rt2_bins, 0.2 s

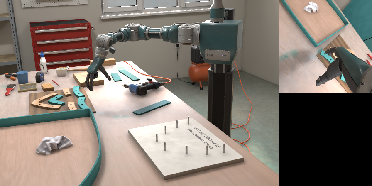R 428 -528 151, -22 13 -97, 83 -49 -26, 96, tips 15 -12 123, 23 106 124, 6 106 125, -10 40 66, -21 39 60. Base. Camera 1893 429 684, -85 -42 -32, -43 90 -4

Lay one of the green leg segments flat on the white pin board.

0 102 55 119 105 119 111 0 128 128 128 128 128 128 128 128 128 128 128 128 128 128 128 128 128 128
